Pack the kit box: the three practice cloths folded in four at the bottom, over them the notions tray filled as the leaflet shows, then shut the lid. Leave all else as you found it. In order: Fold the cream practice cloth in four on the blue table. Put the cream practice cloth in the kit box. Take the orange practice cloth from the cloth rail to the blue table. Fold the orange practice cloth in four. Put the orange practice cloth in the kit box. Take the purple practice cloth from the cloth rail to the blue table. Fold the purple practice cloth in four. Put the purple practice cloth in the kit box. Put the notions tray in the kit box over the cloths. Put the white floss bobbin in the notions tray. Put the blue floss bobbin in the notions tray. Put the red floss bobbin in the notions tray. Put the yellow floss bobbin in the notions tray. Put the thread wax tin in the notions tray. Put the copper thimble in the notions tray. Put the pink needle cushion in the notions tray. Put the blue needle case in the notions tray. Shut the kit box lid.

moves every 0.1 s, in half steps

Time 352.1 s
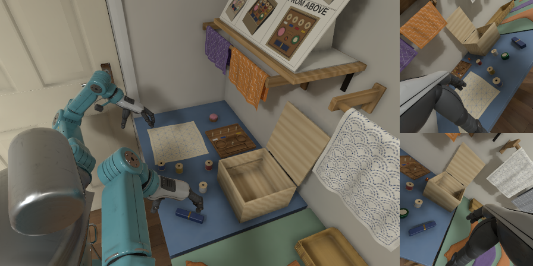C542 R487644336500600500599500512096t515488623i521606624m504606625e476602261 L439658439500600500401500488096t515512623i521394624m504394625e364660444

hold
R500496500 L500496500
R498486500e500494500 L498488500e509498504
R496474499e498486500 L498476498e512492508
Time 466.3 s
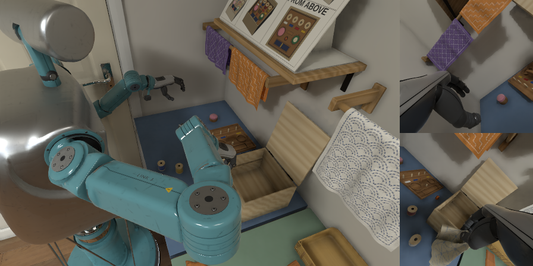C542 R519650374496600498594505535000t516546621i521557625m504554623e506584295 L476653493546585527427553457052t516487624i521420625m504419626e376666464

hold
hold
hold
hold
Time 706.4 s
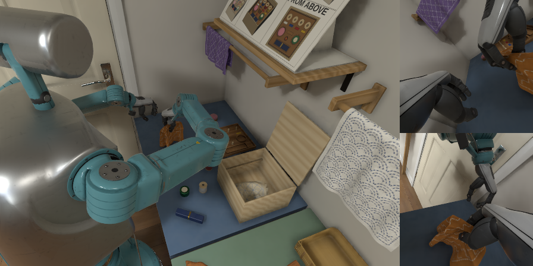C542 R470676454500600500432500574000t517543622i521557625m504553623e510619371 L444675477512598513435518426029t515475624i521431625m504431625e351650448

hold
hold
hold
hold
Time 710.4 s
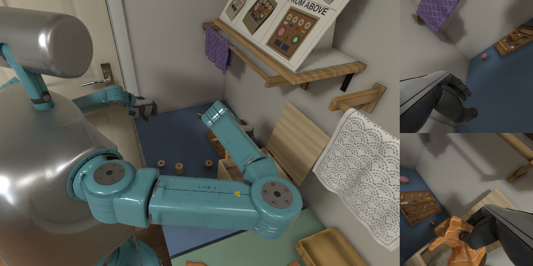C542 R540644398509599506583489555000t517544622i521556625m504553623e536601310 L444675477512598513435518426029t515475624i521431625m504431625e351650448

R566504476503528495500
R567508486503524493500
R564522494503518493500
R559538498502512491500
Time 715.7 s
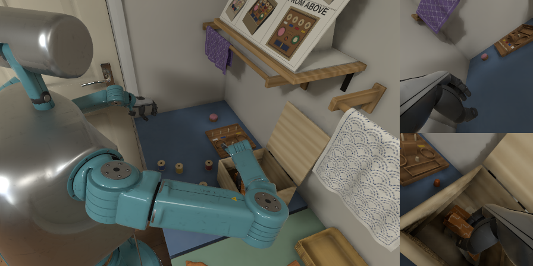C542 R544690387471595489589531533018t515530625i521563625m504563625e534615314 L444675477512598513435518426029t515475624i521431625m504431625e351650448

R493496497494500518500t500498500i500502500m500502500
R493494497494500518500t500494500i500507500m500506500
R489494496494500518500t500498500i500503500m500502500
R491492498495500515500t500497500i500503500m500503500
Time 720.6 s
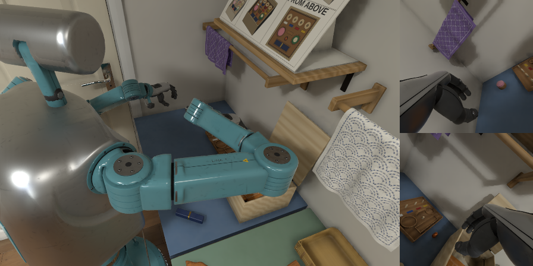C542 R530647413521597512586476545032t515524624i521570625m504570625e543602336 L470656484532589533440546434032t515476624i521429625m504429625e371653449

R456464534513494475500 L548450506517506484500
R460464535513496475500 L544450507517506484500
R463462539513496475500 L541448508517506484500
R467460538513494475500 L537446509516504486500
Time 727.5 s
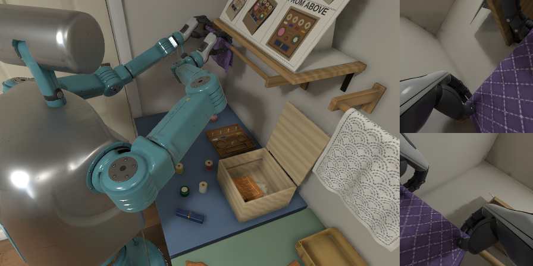C542 R528590484581525552521403514015t515531624i521561625m504561625e507587387 L512590529581526552478597486014t515468624i521438625m504439625e412619459

Rt501513497i499492498m500496499 Lm500504499
hold
R502500502t500508498i500495499m500498499
Rt500506498i500496499m500498499 Lt501493498i499504499m500501500
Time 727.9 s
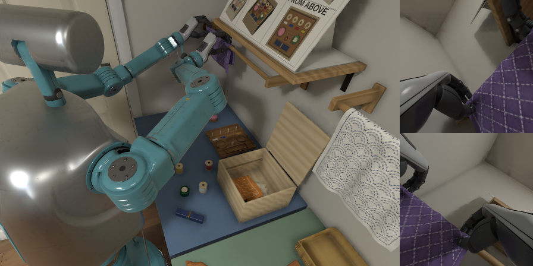C542 R528590484581525552521403514012t516533624i521559625m504561625e507587387 L511590529581526552478597486011t515466624i522439625m504440625e412619459

Lt501495499i499503500
hold
Li500504499
Lt501493498i500505498m500502499
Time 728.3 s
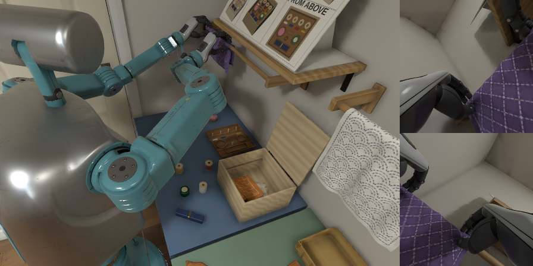C542 R528590484581525552521403514012t515532624i521559625m504560625e507587387 L511590528581526552478597486012t514467624i521439625m504440625e412619459

Lt501492498
Lt501491498
Lt501494499i500504499m500501500
hold
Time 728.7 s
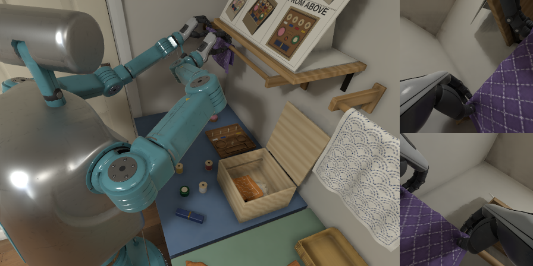C542 R528590484581525552521403514012t515532624i521559625m504560625e507587387 L511590528581526552478597486012t514466624i521439625m504440625e412619459

hold
hold
L502502502
R502500500e504506499 L502502500
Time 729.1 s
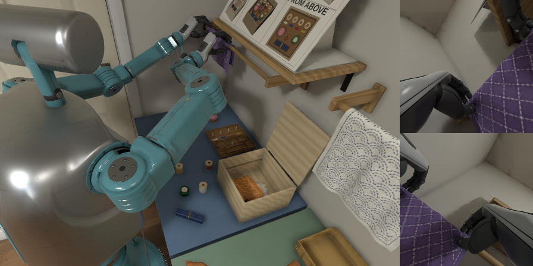C542 R528590484581525552521403514012t515532624i521559625m504560625e507587387 L511590528581526552478597486012t514466624i521439625m504440625e412619459

Re506512499 Lt501493498
R502500500 L502500500t501492498i500505499m500502500
Rt500506499 L500500500t502491497i499506498m500503499
R500500500 L500500498t501493498i499505499m500502499
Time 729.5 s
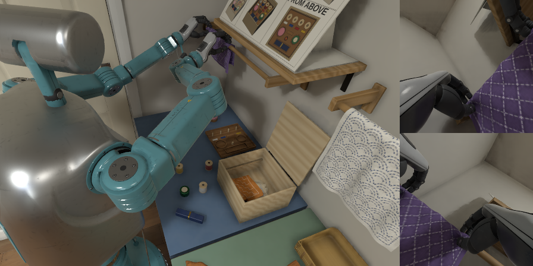C542 R528590484581526552522403514011t516533624i521558625m504560625e507589387 L511590528581526552478597486010t514466624i521440625m504441625e411620459

R500500498m500498500
L500500500t501495499m500501500
L500500500
R500500500
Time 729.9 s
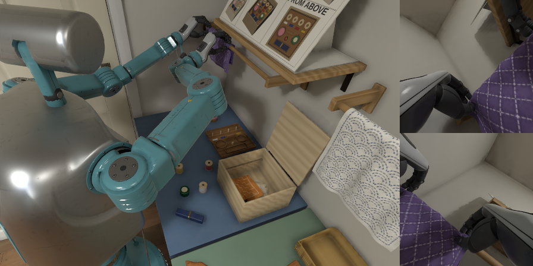C542 R528590483581525552521403514010t516534624i521557625m504560625e507589387 L511590528581526552478597486008t514464624i521441625m504442624e411620460

Rt500506498 L500500498t502494499i500504499m500501500
R500498498i500497499m500498499 Lt502493498i500505498
Rt500507498m500497499 L500500498t502492497i500505498m500502499
R500500498t500507498i500497499 Lt502492497i500505498m500502499
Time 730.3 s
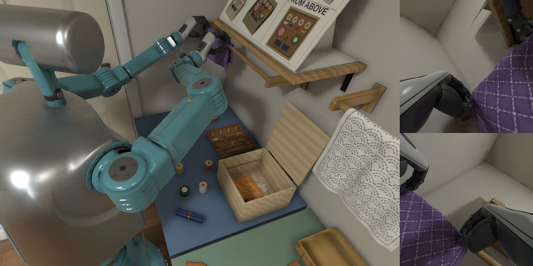C542 R527590483581526552521403514005t516536623i521555624m504558625e508589386 L510590528581526552478597486002t515461623i521444624m504443624e410621460

R500500500t500507498 Lt501493498i500505499
R500500500t500507498i500497499m500498499 L500500500t501493498m500502500
R500500500t500507498i500496499 Lt501492497i500505498m500503499
Rt501507498i500495499 L500502500t501491497i500506498
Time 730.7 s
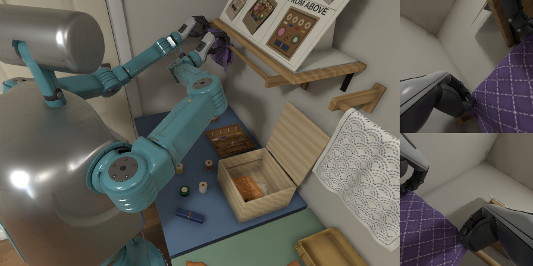C542 R527590483581525552521403514001t516540622i521554624m504557624e508588386 L510590528581526552478597486000t515459622i521445624m504443624e410621460

R500500498t501508497i499494498m500498499 L500500498t501490497i500507498m500504499
Rt501509497i499493498m500497500 L500500498
Rm500497499 Lt501489496
R498500500t501510496i500493497 L498500500i499508497m501504498
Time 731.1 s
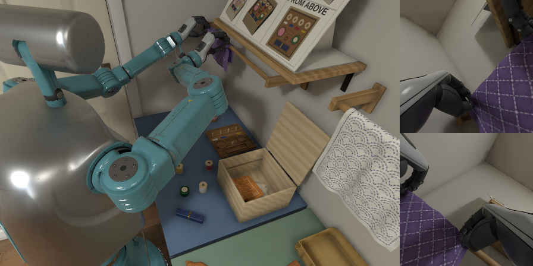C542 R527590483581525552521403514000t516540623i521554625m504556624e508588386 L510590527581526552478597486000t515459623i522445625m504444625e409621460

R498500498t501511496i500492497m500497499 L498500498t501488496
L498500498
R498498498
L498498500
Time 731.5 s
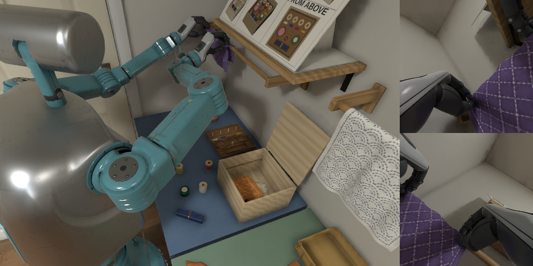C542 R526589482581525552521403514000t516540623i521554625m504555624e508588386 L509590527581526552478597486000t516458623i521445625m505446624e409622460

Rm501497499 L498498498m500503499
R498500498
L498500498
hold
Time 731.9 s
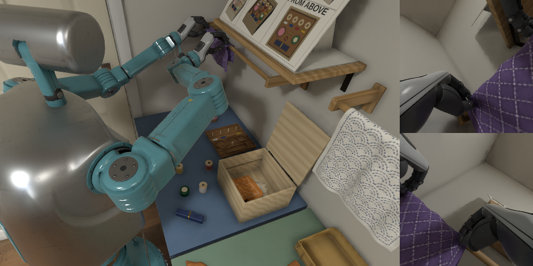C542 R526589482581525552521403514000t516540623i521554625m505555624e508588386 L509589527581526552478597486000t515458623i521445625m505447623e408622460

R498500498
L498500498
Li499509497
R498498498 L498500498
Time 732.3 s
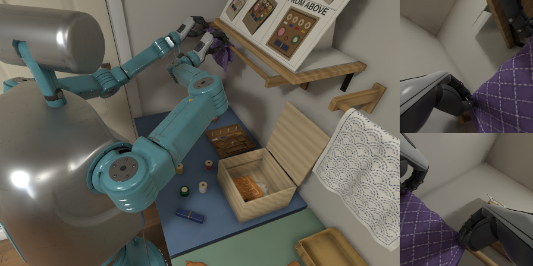C542 R525589482581525552521403514000t516540623i521554625m505555624e508588386 L508589526581526552478597486000t515458623i521445625m505447623e407622461

hold
L498498498t502488496
R498500498 Lm500502500
hold
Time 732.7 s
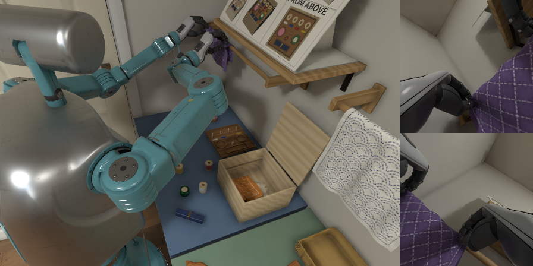C542 R525589482581525552521403514000t516540623i521554625m505555624e508588386 L508589526581526552478597486000t515458623i521445625m505447624e407623461

Lm500503499
Lt502487495i500510496
hold
hold
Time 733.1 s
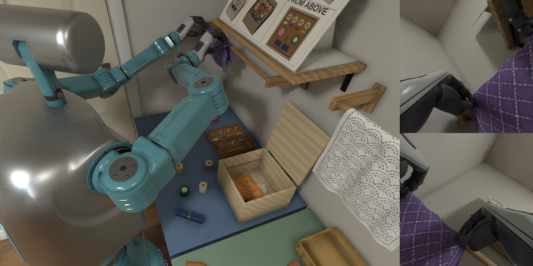C542 R525589482581525552521403514000t516540623i521554625m505555624e508588386 L508589526581526552478597486000t516458623i522445625m504448624e407623461

hold
hold
hold
hold
hold
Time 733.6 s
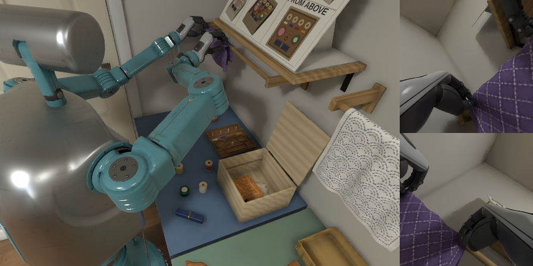C542 R525589482581525552521403514000t516540623i521554625m505555624e508588386 L508589526581526552478597486000t516458623i522445625m504448624e407623461

R491496494500498500500t502515494i499490495m500496498 L491496494t501484493i498512495m500504498
R481492486500496500500t503526488i498483492m500492496 L481492488500496500500t503473486i497519491m500507496
R471490478500494500500t504531484i498479489m500490495 L471492480500494500500t504467481i497523488m500509495
R466490473498492500500t504531483 L465490471500492500500i496523488
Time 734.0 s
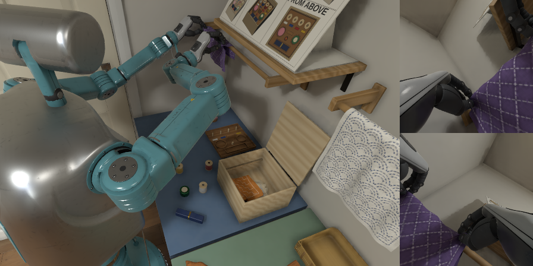C542 R521588479580526555521403514000t514542622i525550623m504555624e510586385 L505588524580526554478597486000t516456623i525446625m504451622e403626461

R465494469498490502500t506530483i494482491m501489495 L460494468498490500500
R468498466498490502500i497481490 L462498465498490502500
R474504465497490503500t507530483i497480489 L464504465498490502500i497524488
R476508466497490505500i497479489m500488495 L468508464497490503500e472528494
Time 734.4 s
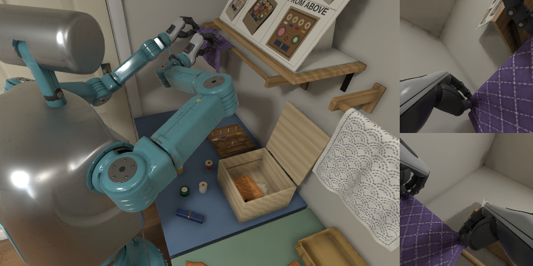C542 R514587472575528560521404518000t513543622i522551624m505554624e515584381 L496587517576528559478596483000t514456623i522445625m503451622e396633460

R482512465495490505500 L473512461495488505500
R490516461493490508500t507531483e527490474 L481516459493488508500
R502524463492494510500t507532483m501488494 L492526461492492510500
R509532467490496512500i497479488 L498532464490496512500
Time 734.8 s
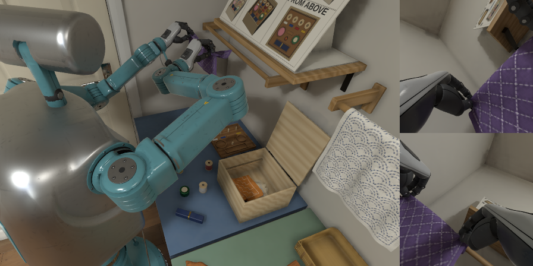C542 R511591465569534564525406523000t513543622i522551624m504554625e520583375 L492591508570534563475594477000t514456623i521445625m503451622e393638459

R511538473488498513500i497478488 L502538469488498513500
R511540475488498511500t507532482 L502540473488498513500
R512542479488498511500m501487494 L505542474490498510500
R512544481490498510500e515512485 L503544477490498510500
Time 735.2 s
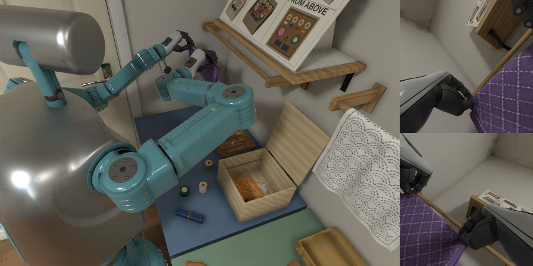C542 R513600459565545562532411531000t513543623i522551625m503554625e525586371 L492600502565545561468589469000t514456623i521445625m503451622e392641457

R511544483490500510500 L502544479490498510500
R511546483488500513500t507533482 L502544481488498513500
R509546484488500513500 L502546481488500513500
R509544486488500513500 L500544482488500513500
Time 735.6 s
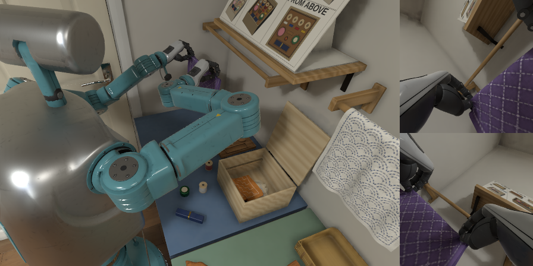C542 R516610456560555558540416538000t513543623i522551625m502553625e528590368 L492610498560555558461584462000t514456623i521445625m503451622e392644455

R508546488486500513500e510512490 L499546484488500513500e492504500
R508546488486500513500e508510490 L499546484486502513500
R508546488488502513500e507514492 L499546486486502513500
R506546491488502513500e507518492 L499546488488500513500
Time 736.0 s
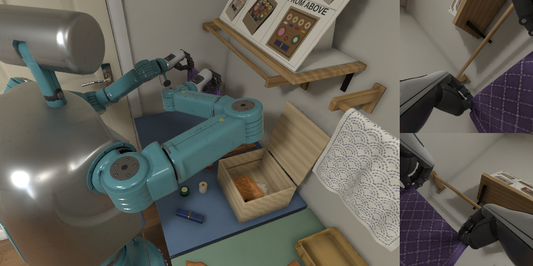C542 R517620453555565553547424545000t513543623i522551625m502553625e530593366 L492620494555565552453576455000t514456622i521445625m503451622e390645455

R507548492488502513500e505518495 L498546490488500513500
R505548495488502513500e505518495 L496548491486502513500
R503550497486502513500e503518497 L494550493486502513500m502507497
R502546500488502513500e500516500 L493548497488502513500
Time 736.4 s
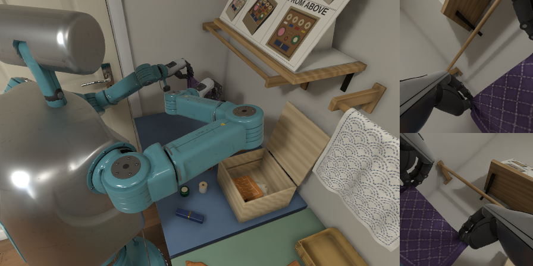C542 R518630452549574546554433550000t513543623i522551625m502553625e531597365 L491630492549574546446567449000t514456622i521445625m503451622e389646454

R498548500488502513500 L491548498488502513500
R494548501488502511500 L489548498488502513500
R492548502488502511500 L485548497488502513500
R490546502488502513500 L483546497488502513500t506468482
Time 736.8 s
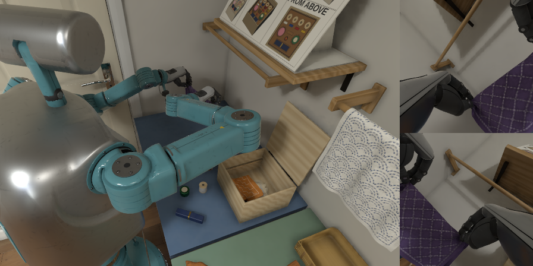C542 R516641452543582539561442555000t513544623i522551625m502553625e530601366 L489641491543582539439558445000t514456623i521445625m504451623e387647454

R490546502488502513500e493516508 L483546497490502512500
R490544502490502510500e492514510 L484544499490502510500
R490536502491502508500e493514508 L485536499491502508500
R492526502495500507500e495510505 L490526500493502508500i498525487
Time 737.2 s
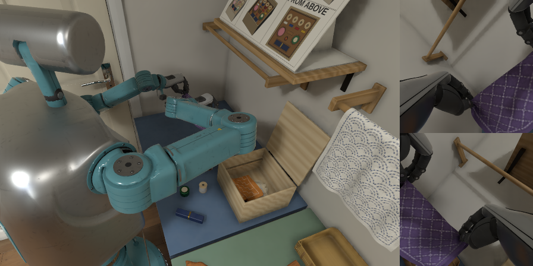C542 R514650452537587532566452558000t513544623i522551625m502553625e528605368 L485650490537587532435549442000t514456623i521445625m504450623e384648453

R496512501497500505500e498504500 L494512499
hold
L500500500
hold
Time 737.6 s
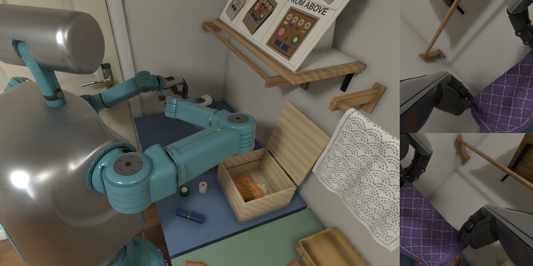C542 R513652452535589531567454559000t513544623i522551625m502553625e528605369 L484652490535588531433547442000t514456623i521445625m504450623e383647454

hold
hold
hold
hold
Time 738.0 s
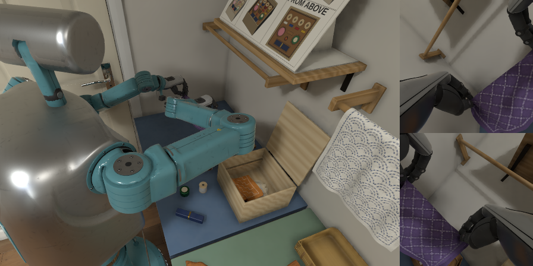C542 R513652452535589531567454559000t513544623i522551625m502553625e528605369 L484652490535588531433547442000t514456623i521445625m504450623e383647454

hold
hold
hold
hold
hold
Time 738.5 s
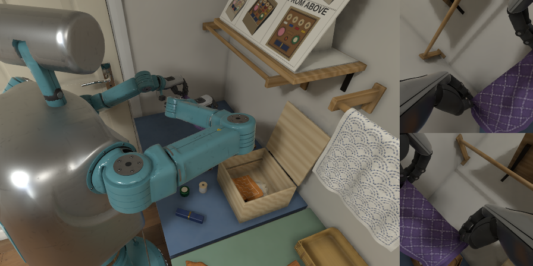C542 R513652452535589531567454559000t513544623i522551625m502553625e528605369 L484652490535588531433547442000t514456623i521445625m504450623e383647454

hold
hold
hold
L498502500
R496506501 L494506501498500500500
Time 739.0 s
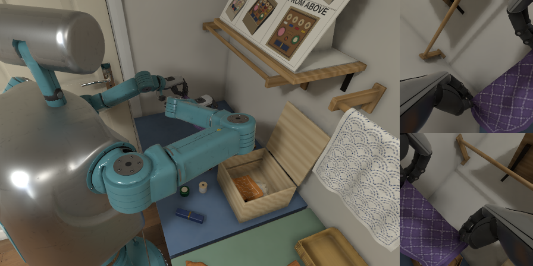C542 R513652452535589531567454558000t513544623i522551625m502553625e528605369 L484652490535588531433547442000t514456623i521445625m504450623e383648453

R493514504498502502500 L490514502497502503500
R489522504497504503500 L486522503497502505500
R485528505495504505500 L482528504497502505500
R484530501495504505500 L482530502495504505500
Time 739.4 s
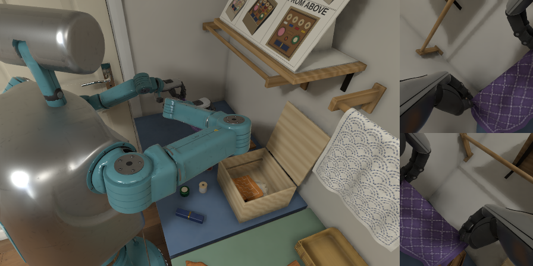C542 R511657453533590527569457558000t513544623i522551625m502553625e525608371 L481657490533590528431543442000t514456623i521445625m504450623e380648453

R484530501495504505500 L484530499495504505500
R486532501495504505500 L484532499495504507500
R485534499495504505500e490514508 L484532499495502507500
R487532497497502505500e491512506 L485532499495502505500
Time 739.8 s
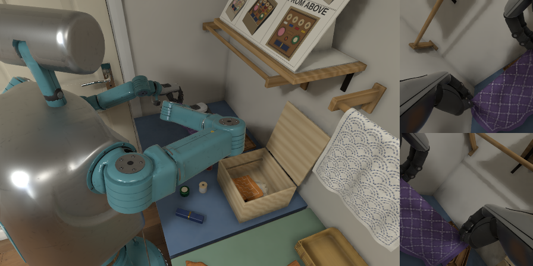C542 R507664453530592523572462557000t513544623i522551625m502553625e523612373 L477664490530592524428538442000t514456623i521445625m504450623e376649453

R489532494497500505500e495514503 L487534497495502505500
R488532492497500505500e496516501 L488532492
R488532490497500505500 L488532490497500505500
R487528486497500503500 L485528487
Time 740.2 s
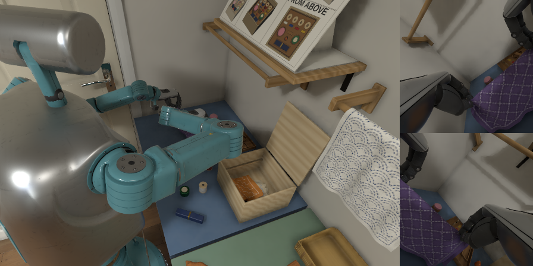C542 R505670451527594522574465558000t513544623i522551625m502553625e521615374 L475671488527594521426535442000t514456623i521445625m504450623e374650452

R483528485497500503500 L483526485497500503500
R480526484 L480524484497500503500
R478524482498500502500 L478524484
R478522482498500502500 L478522482498500502500
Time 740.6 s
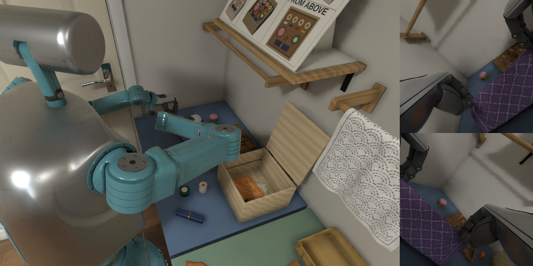C542 R500676447526595520574467559000t513544623i522551625m502553625e520619373 L470676485526595520426533441000t514456623i521445625m504450623e370652450

R478520482498500502500 L478522482498500502500
R478522482 L478522482498500502500e476500493
R480524482 L478522484
R480524482 L478524484
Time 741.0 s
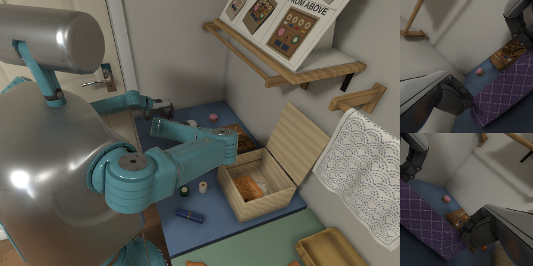C542 R496680444525595520574468559000t513544623i522551625m502553625e519622373 L466680481525595519426531441000t514456623i521445625m504450623e365653448

R480526482e493512504 L480526482
R480524484 L478524484
R478524484 L478524484
R478524482 L478522484
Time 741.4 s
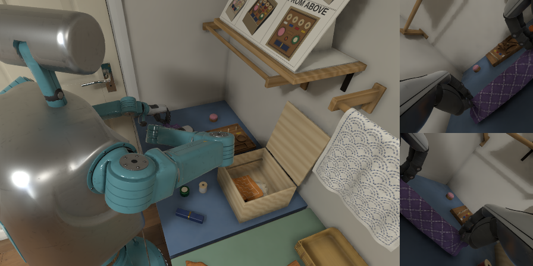C542 R491686440525595520574468559000t513544623i522551625m502553625e517625374 L461686478525595519426531441000t514456623i521445625m504450623e360655445

R480524482 L478522482
R478522482 L478522482
R478522482 L478522482
R477520480 L475520481
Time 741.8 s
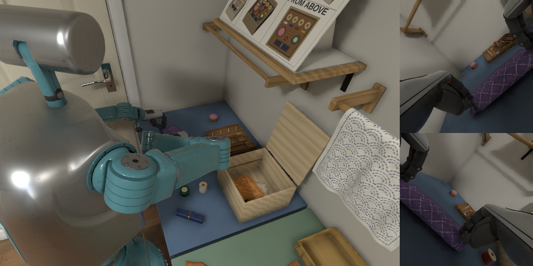C542 R486690436525595520574468559000t513544623i522551625m502553625e514629374 L457690474525595519426531441000t514456623i521445625m504450623e354656441

R477520480 L475520481
R475518481e486512503 L475520481
R475518481 L477518480
R480514484 L480514484
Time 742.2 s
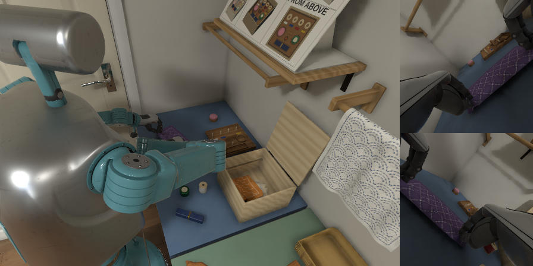C542 R481694432525595520574468559000t513544623i522551625m502553625e511633374 L452694470525595519426531441000t514456623i521445625m504450623e349657438

R487510488 L486510491
L493504495
R498502498
L500500500
hold
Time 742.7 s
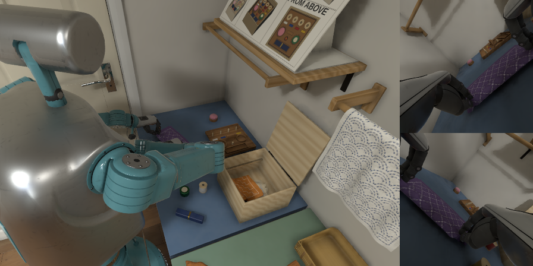C542 R480695431525595520574468559000t513544623i522551625m502553625e510634374 L450695469525595519426531441000t514456623i521445625m504450623e347657436

hold
R497500497498500502500t506529484i497480489m502489494 L498500498t505472484i498523489m501507496
R493498495t504516493i498489495m502494497 L493500497498500502500t503485493i499513494m500502499
R492500493t503496500i499505499m501505499 L491500496t501505500i500499499m500492501
R492500493t502493502i499505501m502503500 L493500495t501508502i499498500m500493502
